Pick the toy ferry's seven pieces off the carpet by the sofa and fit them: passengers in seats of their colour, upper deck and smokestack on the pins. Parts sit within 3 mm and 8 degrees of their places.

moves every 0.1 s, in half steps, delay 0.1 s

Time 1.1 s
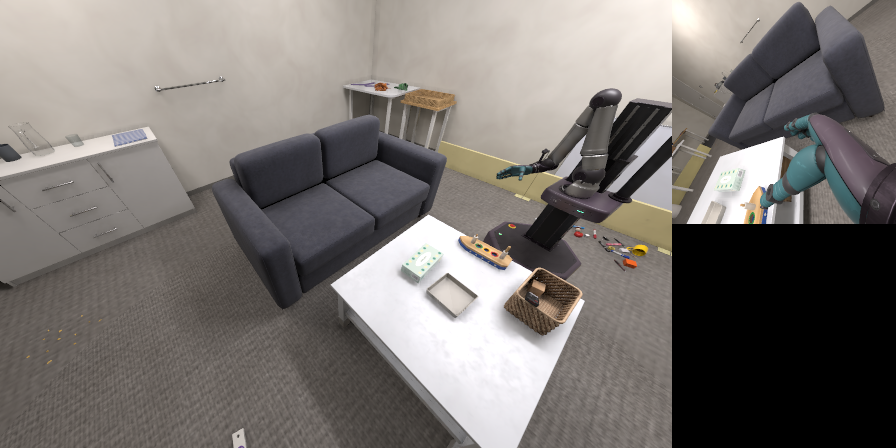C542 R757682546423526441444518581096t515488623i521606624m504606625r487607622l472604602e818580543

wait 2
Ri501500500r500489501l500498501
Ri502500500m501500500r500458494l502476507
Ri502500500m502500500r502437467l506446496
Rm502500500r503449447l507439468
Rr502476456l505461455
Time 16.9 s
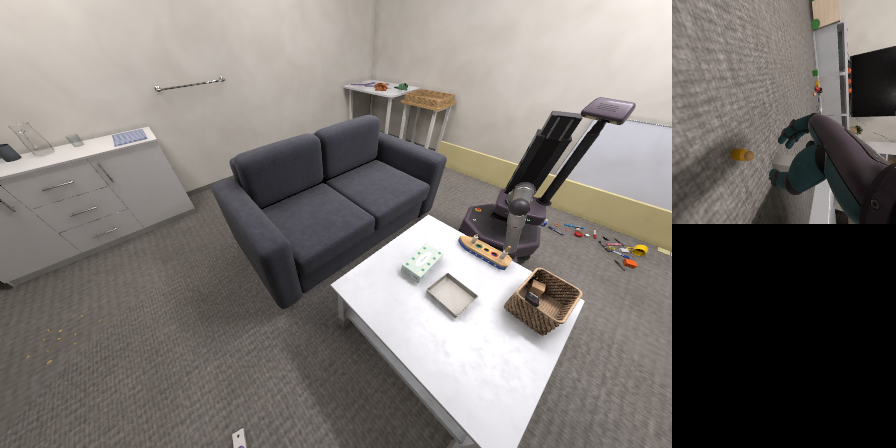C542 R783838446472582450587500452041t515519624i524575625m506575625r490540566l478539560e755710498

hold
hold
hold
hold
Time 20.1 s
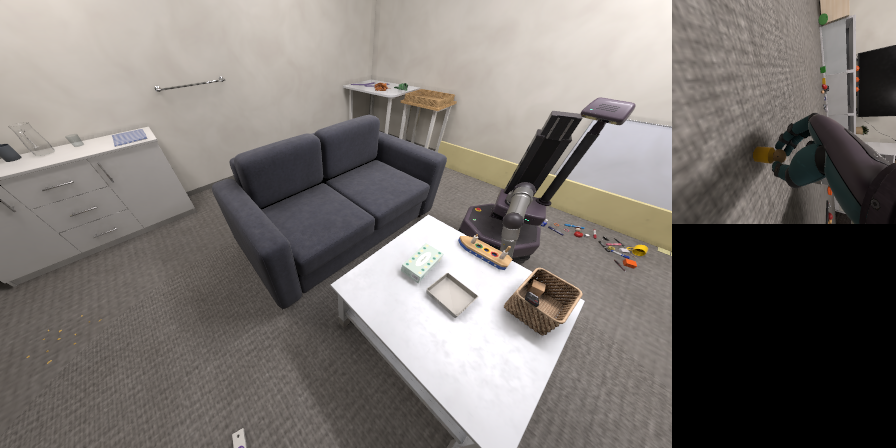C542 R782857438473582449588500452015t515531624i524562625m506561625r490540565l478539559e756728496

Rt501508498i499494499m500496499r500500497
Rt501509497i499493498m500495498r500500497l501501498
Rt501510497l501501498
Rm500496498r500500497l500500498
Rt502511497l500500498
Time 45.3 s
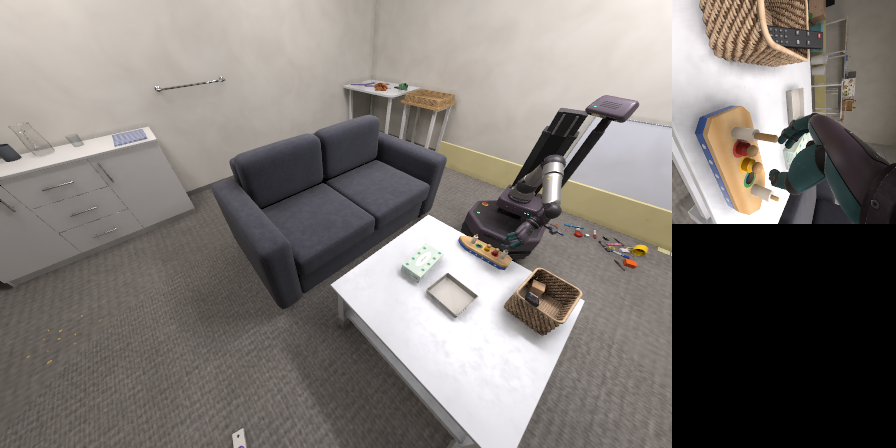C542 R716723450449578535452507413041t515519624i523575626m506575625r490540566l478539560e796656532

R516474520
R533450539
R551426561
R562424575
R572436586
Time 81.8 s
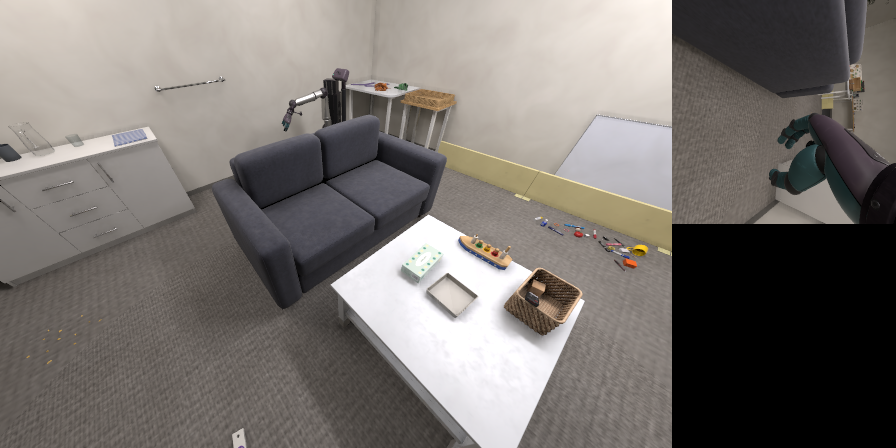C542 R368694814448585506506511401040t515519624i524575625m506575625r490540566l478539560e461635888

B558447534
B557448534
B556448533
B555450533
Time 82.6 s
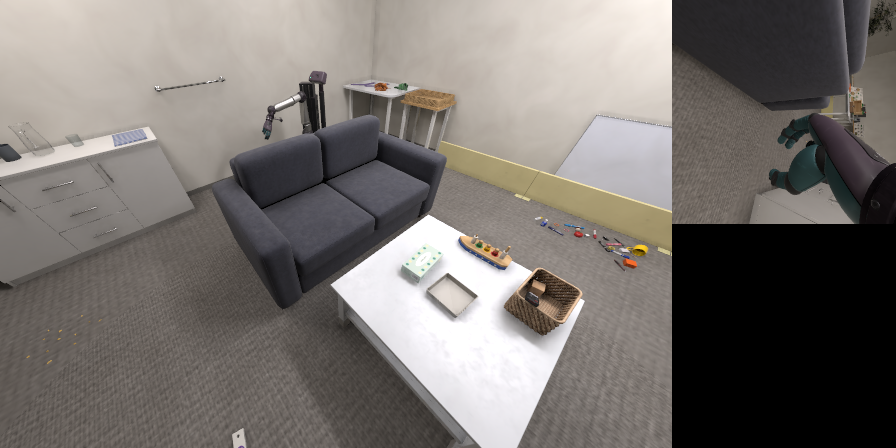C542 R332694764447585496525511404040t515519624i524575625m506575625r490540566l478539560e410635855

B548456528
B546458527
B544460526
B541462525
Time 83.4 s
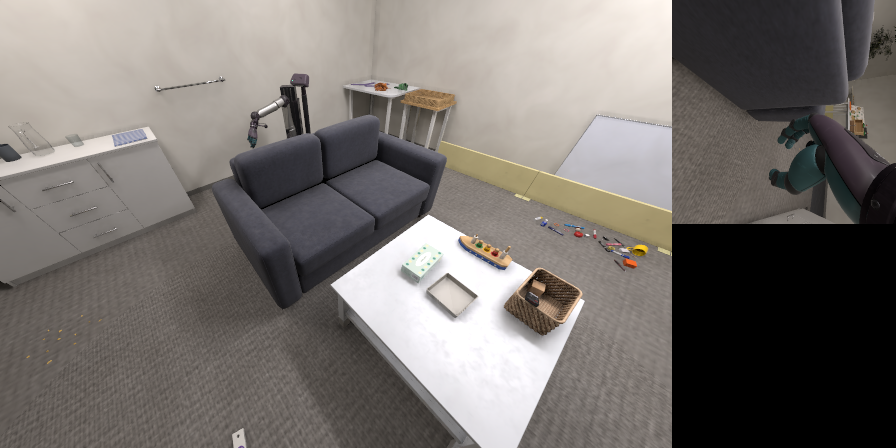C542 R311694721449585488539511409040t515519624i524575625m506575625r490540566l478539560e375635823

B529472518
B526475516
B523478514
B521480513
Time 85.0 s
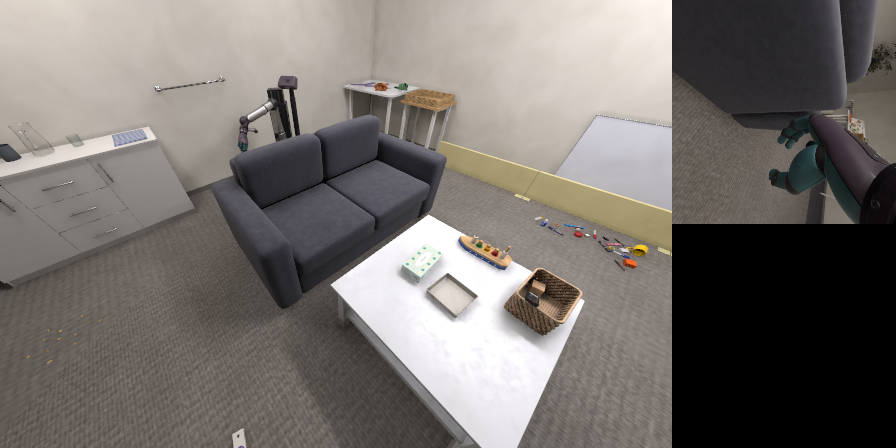C542 R302694692450585483548511413040t515519624i524575625m506575625r490540566l478539560e354635799

B507485506
B510480508
B512475511
B515470513
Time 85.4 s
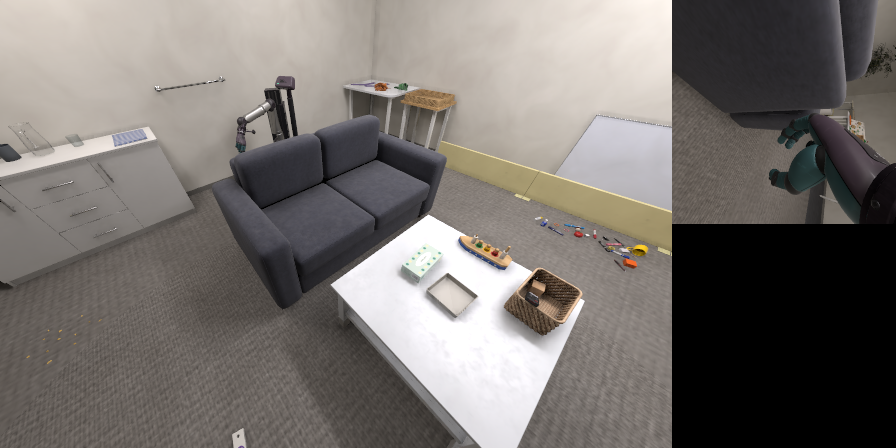C542 R297694687450585482549511414040t515519624i524575625m506575625r490540566l478539560e349635796

B518466515
B520461516
B522457518
B524453520
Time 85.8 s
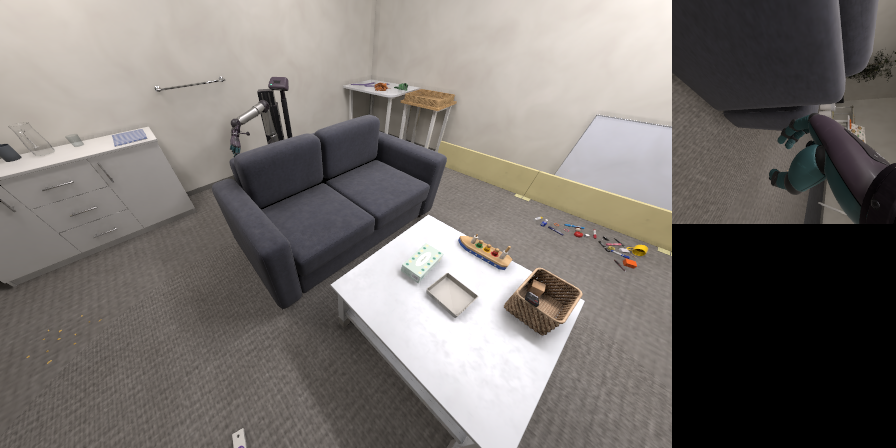C542 R289694676451585480553511416040t515519624i524575625m506575625r490540566l478539560e337635788

B526449522
B528446524
B529443525
B531440526
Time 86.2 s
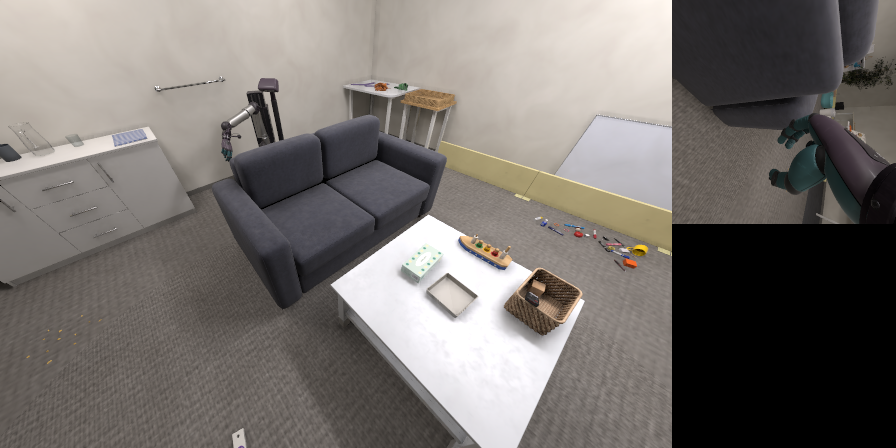C542 R276694657453585476559511420040t515519624i524575625m506575625r490540566l478539560e314635770

B532437527
B534435528
B535434529
B535432529
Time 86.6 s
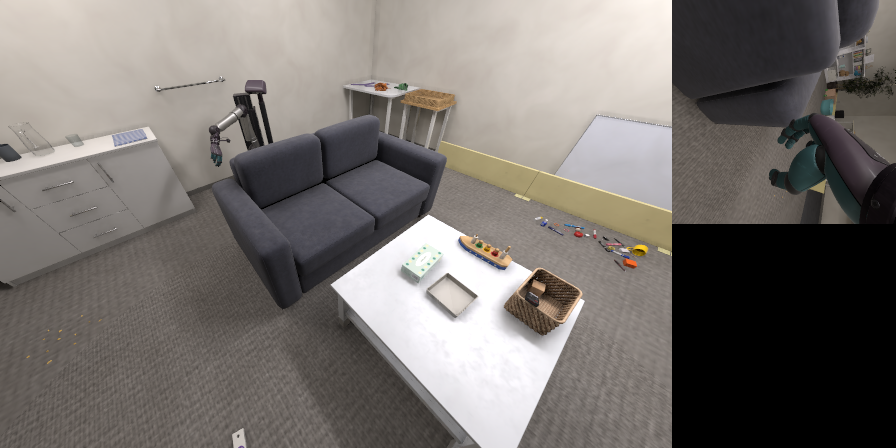C542 R265694638455585473565511424040t515519624i524575625m506575625r490540566l478539560e298635756

B536431530
B536430530
B537430530
B536430530
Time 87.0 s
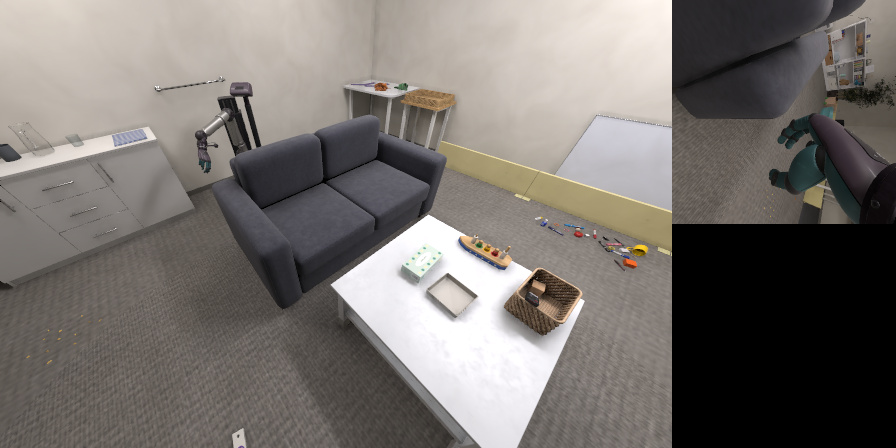C542 R253694611457585469572511431040t515519624i524575625m506575625r490540566l478539560e271635729

B536431530
B535432530
B535433529
B534434528
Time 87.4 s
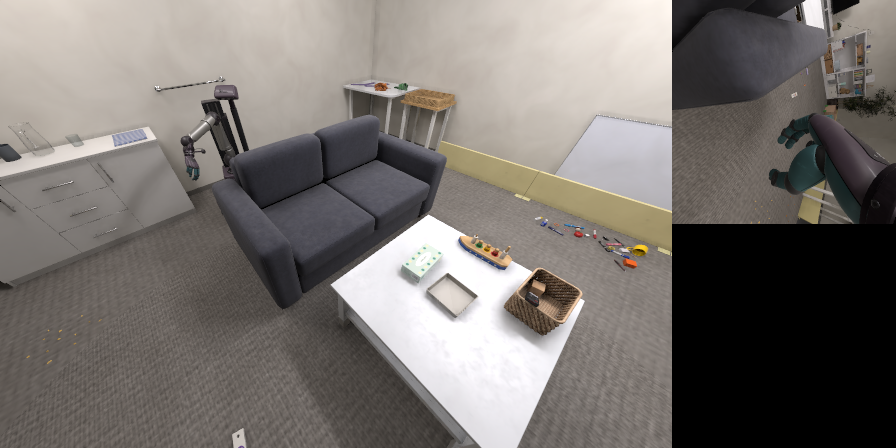C542 R243694585460585465577511437040t515519624i524575625m506575625r490540566l478539560e252635705

B533436527
B532439526
B530442525
B529445524
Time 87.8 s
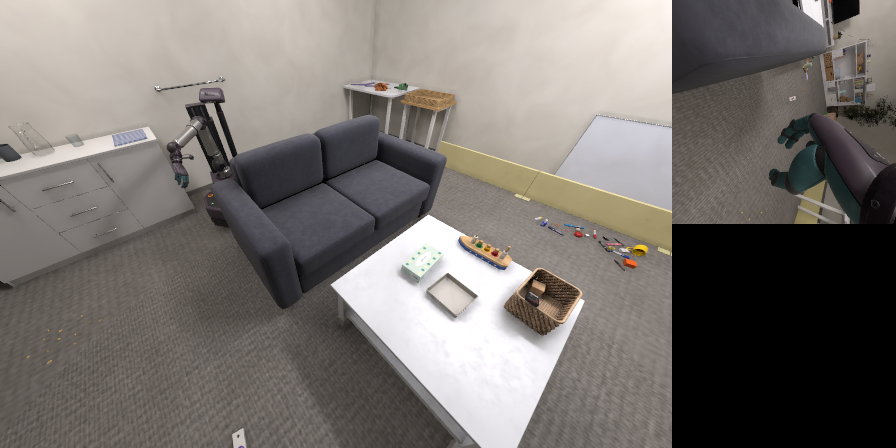C542 R238694565463585463581511443040t515519624i524575625m506575625r490540566l478539560e240635687

B527448523
B525451521
B522455519
B520459517
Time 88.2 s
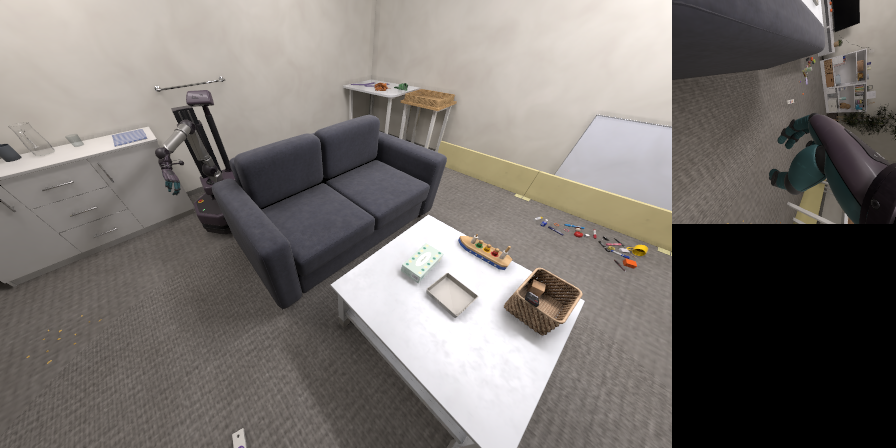C542 R234694545465585461585511448040t515519624i524575625m506575625r490540566l478539560e228635667

B518464516
B516468514
B514473512
B511478509
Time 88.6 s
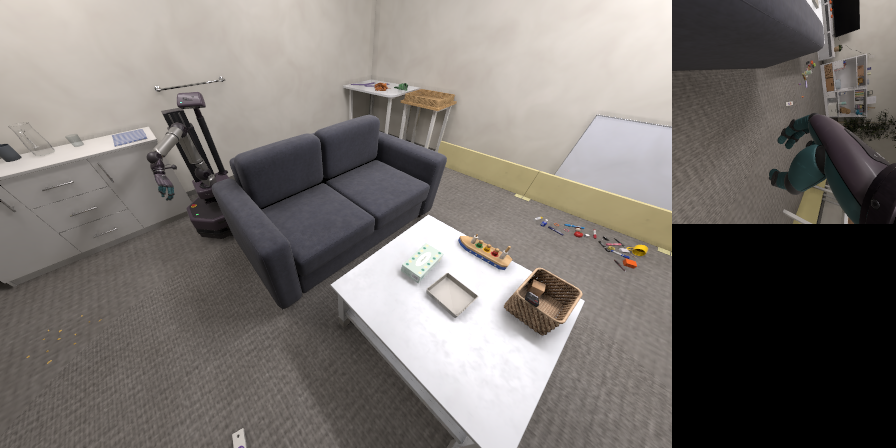C542 R232694532467585459587511452040t515519624i524575625m506575625r490540566l478539560e220635652

B509483507
B506488505
B503493503
hold
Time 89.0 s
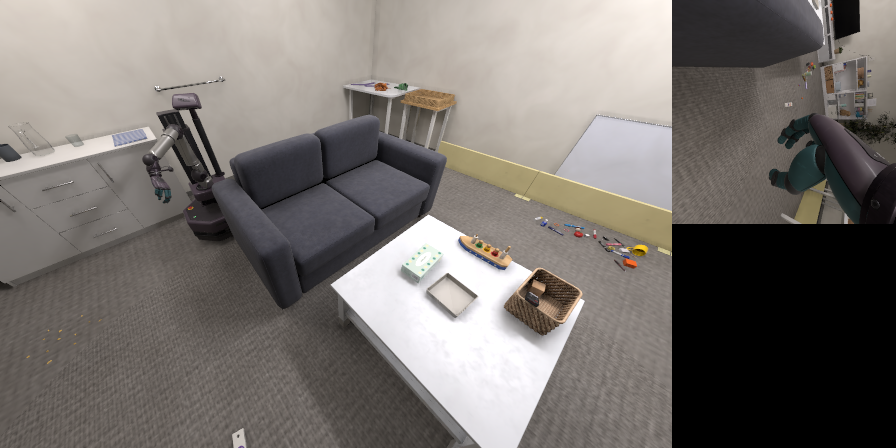C542 R231694525468585458588511453040t515519624i524575625m506575625r490540566l478539560e216635645

hold
hold
hold
hold
B502497499
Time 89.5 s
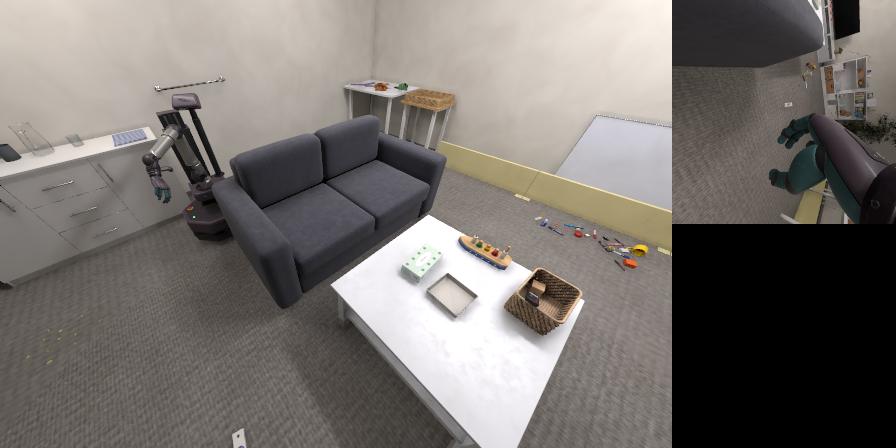C542 R231694525468585458588511453040t515519624i524575625m506575625r490540566l478539560e216635644

B506490498
B511481497
B516473496
B521466495
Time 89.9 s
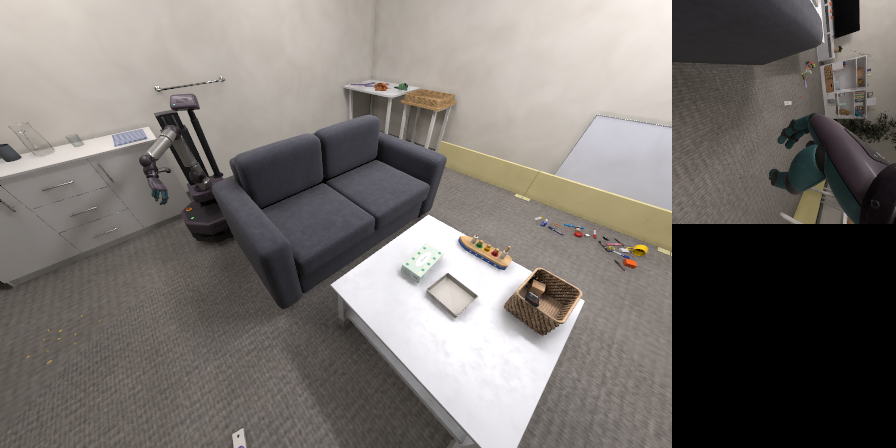C542 R227694518467585458587511453040t515519624i524575625m506575625r490540566l478539560e213635637

B525459493
B528452492
B531447491
B533443491
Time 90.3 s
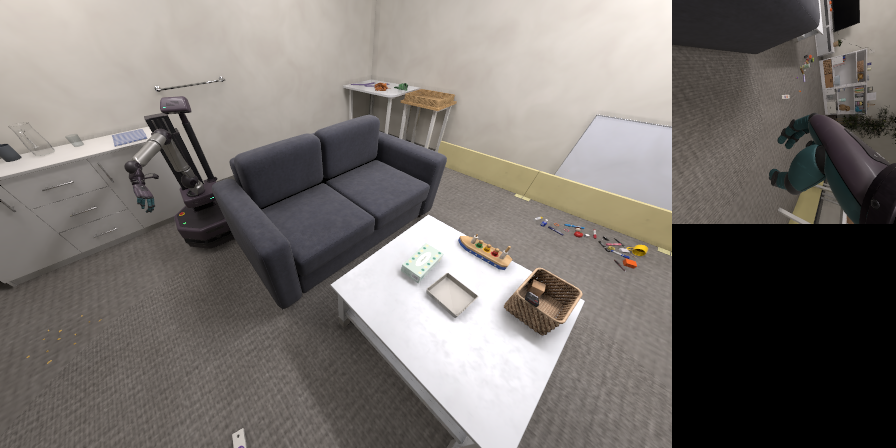C542 R217694501466585459587511451040t515519624i524575625m506575625r490540566l478539560e207635623

B535440490
B537438490
B538437490
B538437490
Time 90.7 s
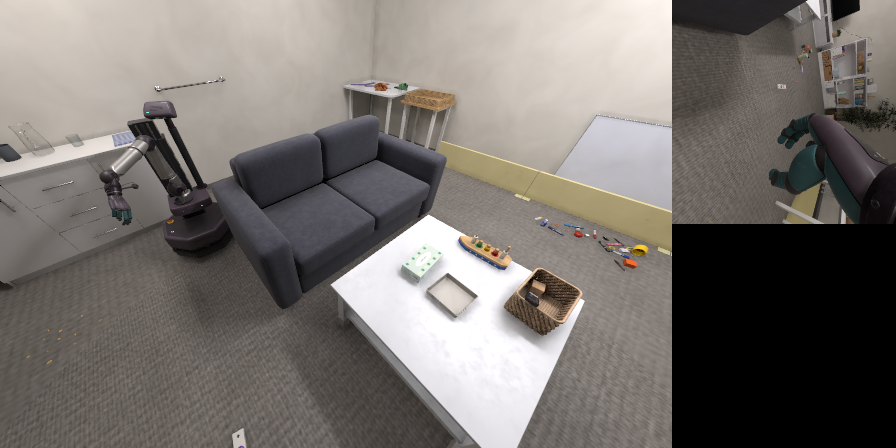C542 R202694474465585460585511449040t515519624i524575625m506575625r490540566l478539560e195635597

B537437489
B535439490
B533443491
B531448491
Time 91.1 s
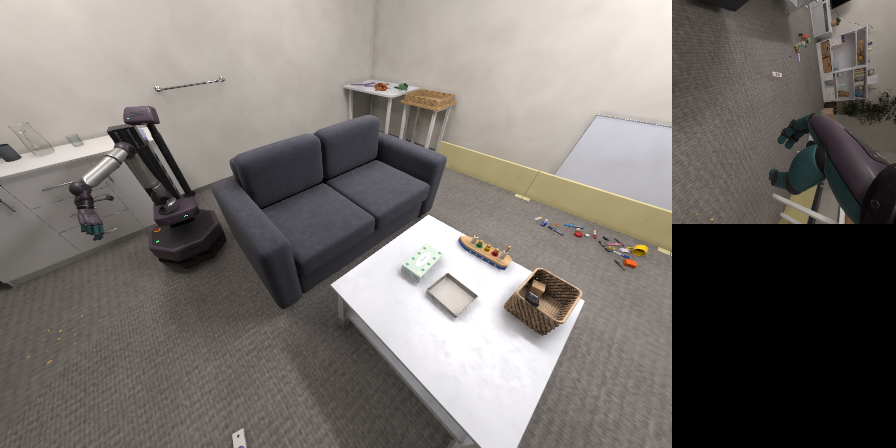C542 R185694447464585461584511446040t515519624i524575625m506575625r490540566l478539560e182635569

B529453492
B525458493
B521465494
B516472495
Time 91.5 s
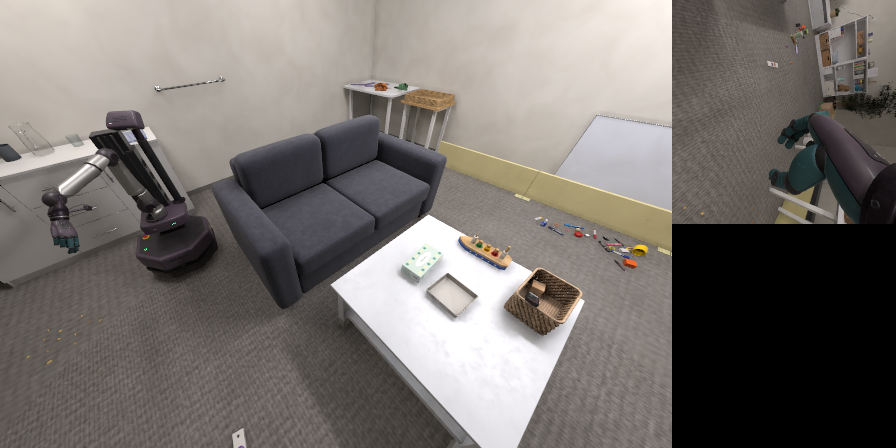C542 R172694427463585462582511444040t515519624i524575625m506575625r490540566l478539560e171635549

B512480497
B507488498
hold
B503501500
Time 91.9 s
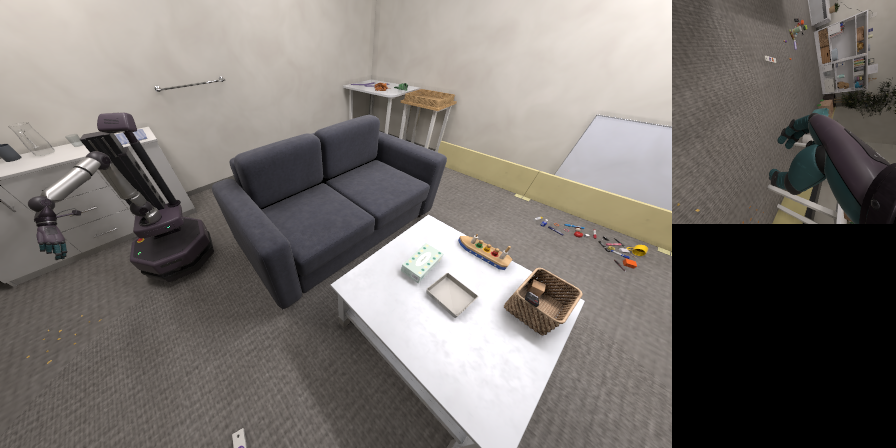C542 R166694419463585462582511444040t515519624i524575625m506575625r490540566l478539560e166635539

B508504499
B515505498
B521505497
B527506497
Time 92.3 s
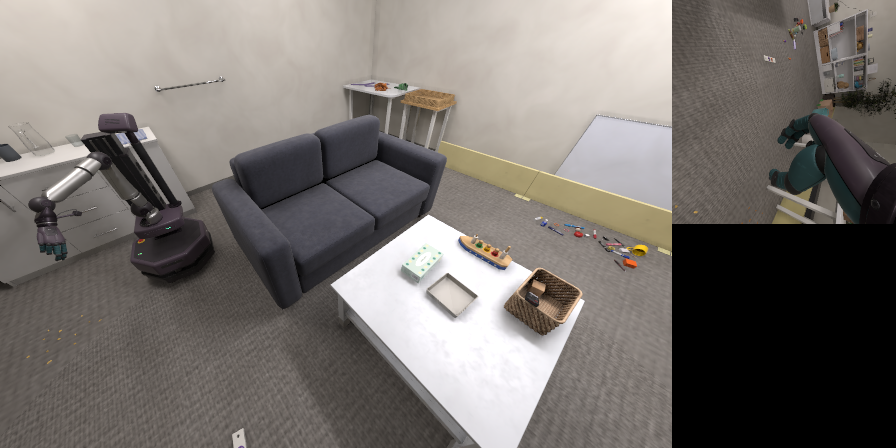C542 R170694416463585462582510443040t515519624i524575625m506575625r490540566l478539560e169635536

B532508497
B536510496
B541511495
B545512495
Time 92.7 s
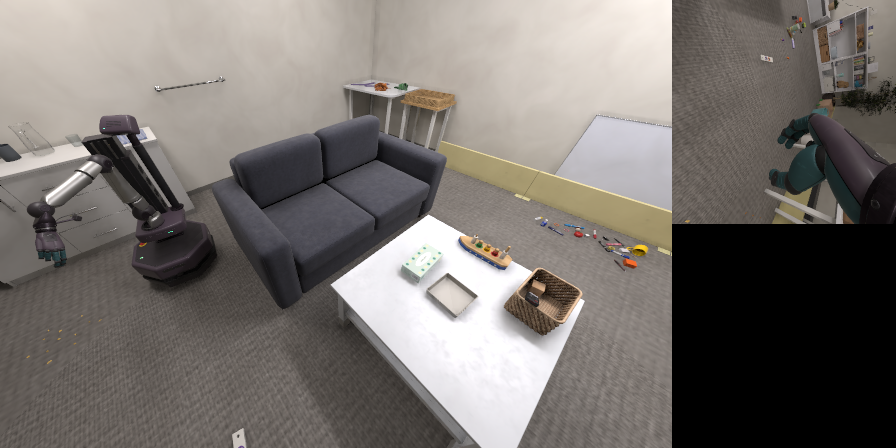C542 R178694407463585463581511442040t515519624i524575625m506575625r490540566l478539560e177635528

B550514494
B554515494
B558516493
B562516493
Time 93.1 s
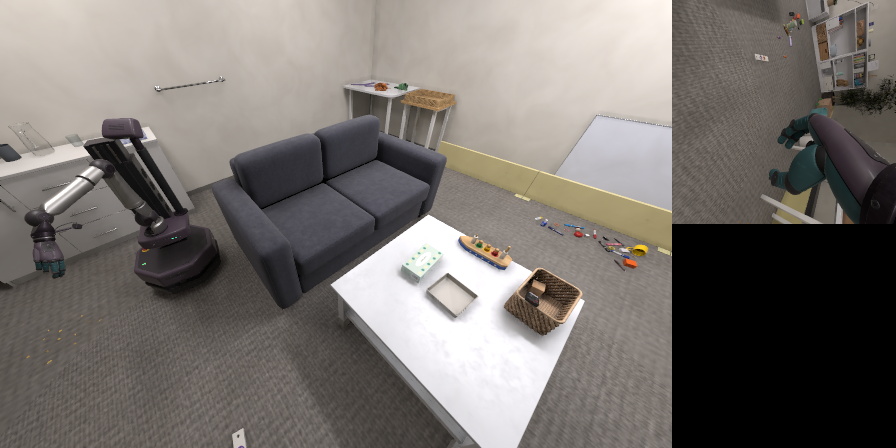C542 R191694392462585463580511441040t515519624i524575625m506575625r490540566l478539560e191635513

B565517492
B567518492
B569519492
B572519492
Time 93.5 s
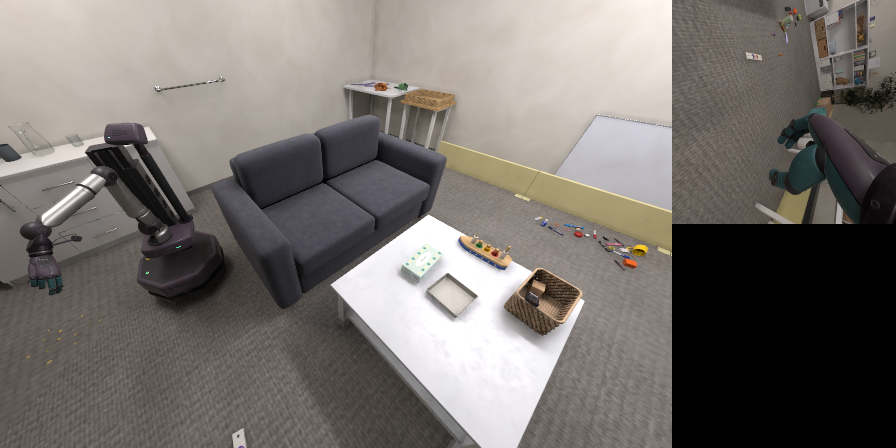C542 R207694371461585464579511439040t515519624i524575625m506575625r490540566l478539560e210635494

B574519491
B575520491
B576520491
B576520491
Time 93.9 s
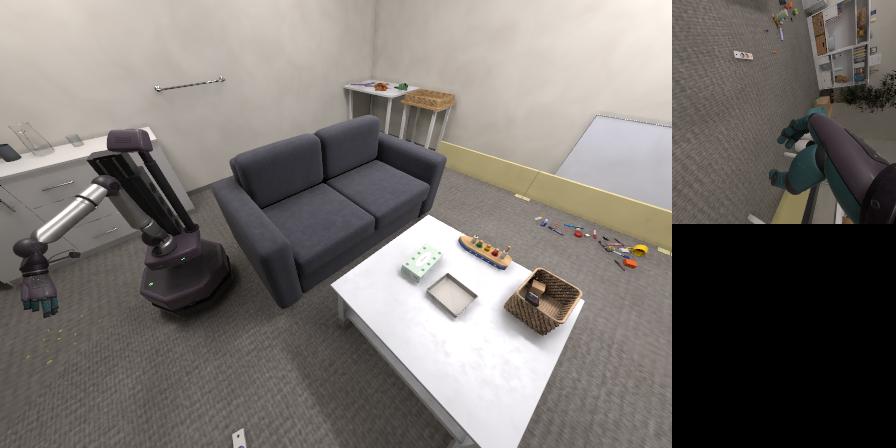C542 R227694345460585465577511437040t515519624i524575625m506575625r490540566l478539560e235635464

B576520491
B575520491
B575520492
B574520492
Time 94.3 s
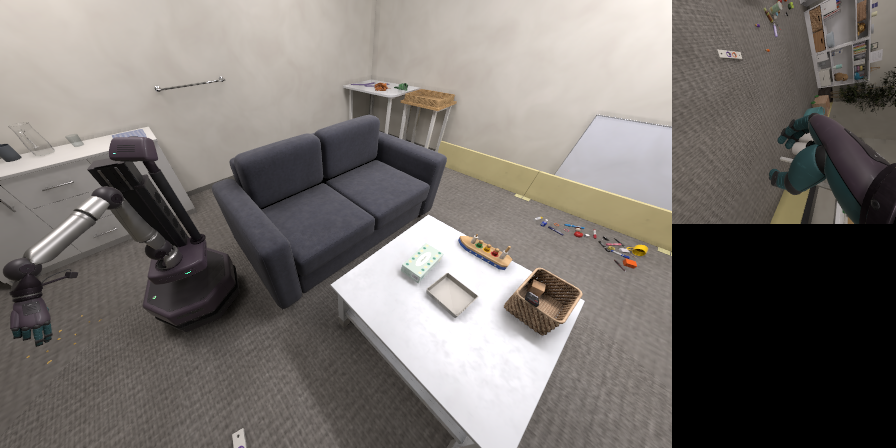C542 R242694324459585466576511435040t515519624i524575625m506575625r490540566l478539560e251635446

B572519492
B569518491
B567518492
B564518492
